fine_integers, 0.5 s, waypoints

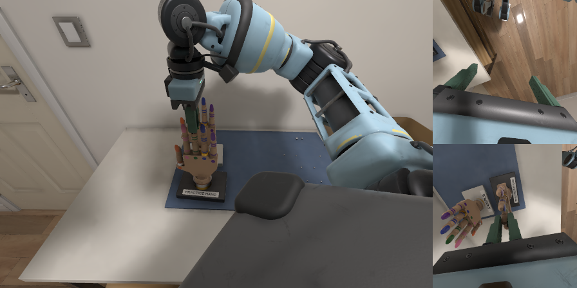R 435 -313 250, 1 -3 -100, -52 85 -3, 14. L 322 174 366, 0 0 -100, 0 100 0, 110. Base. Head -52 40. Camera 177 -67 487, 47 -61 -64, -79 -61 0
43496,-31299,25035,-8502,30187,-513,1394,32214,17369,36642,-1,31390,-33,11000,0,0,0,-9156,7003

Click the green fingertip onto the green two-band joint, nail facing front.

43548,-31474,24022,-8387,30302,-346,48,32174,17347,36680,-1,31411,-15,11000,-9,5,-1,-9156,7000
